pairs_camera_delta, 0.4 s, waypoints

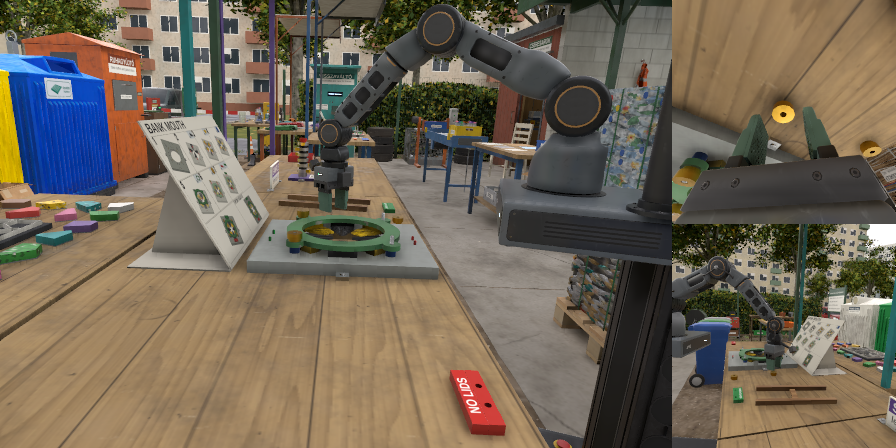R -7 -49 1163, -3 96 27, 72 -17 67, 45. Base. Camera 302, 3 -96 -26

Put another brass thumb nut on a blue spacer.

position x=-1 y=+27 z=+6 | base forward=+0 left=+0 turn_left=+0.0
